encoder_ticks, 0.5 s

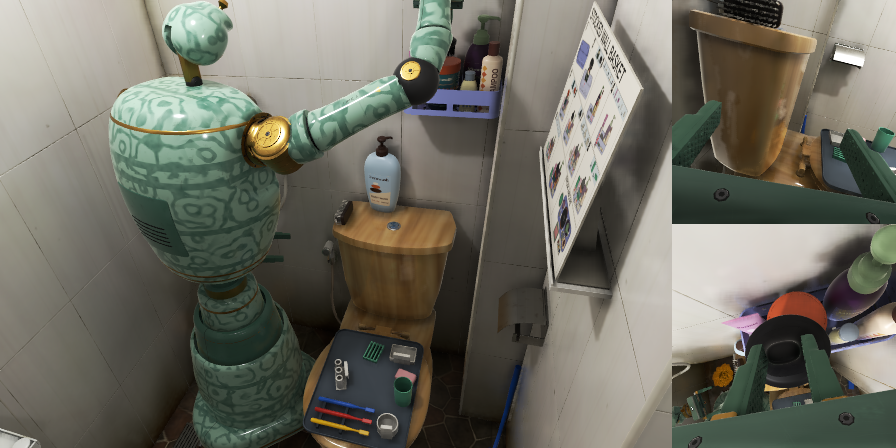R joints 135 56 -81 73 146 -131 -127, 521 -399 912, 48 15 -86, 27 -96 -2, 31. L joints -11 3 -16 64 142 -70 54, 263 5 236, 46 -89 0, -89 -46 -1, 106. Torso joints 326. Base. Camera -608 -885 1228, 64 49 -60, 56 -83 -7
3582,2684,1125,2874,3704,563,607,31,1919,2080,1868,2777,3659,1251,2660,106,326,0,0,2048

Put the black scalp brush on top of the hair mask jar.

3525,2620,1166,2765,3624,607,505,0,1919,2081,1867,2778,3659,1251,2660,106,326,0,0,2048
